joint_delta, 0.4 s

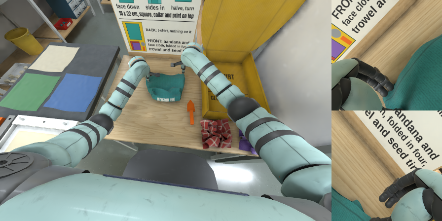R joints 63 11 -35 61 40 -82 63, 655 -25 835, 2 0 -100, 100 8 2, 26, tips 13 20 105, 18 58 106, 4 59 105. L joints 40 16 -16 84 30 -92 63, 608 178 796, 2 0 -100, -98 -17 -2, 30, tips 13 -18 104, 18 -60 106, 4 -61 105. Torso joints 227. Base. Head 7 55. Camera 137 9 1330, 44 7 -90, 11 -99 -2

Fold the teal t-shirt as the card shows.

R501500500499500501499499t500500500i500500500m500501500 L492499499510498496503484t500494500i500511499m500509500 B500500500
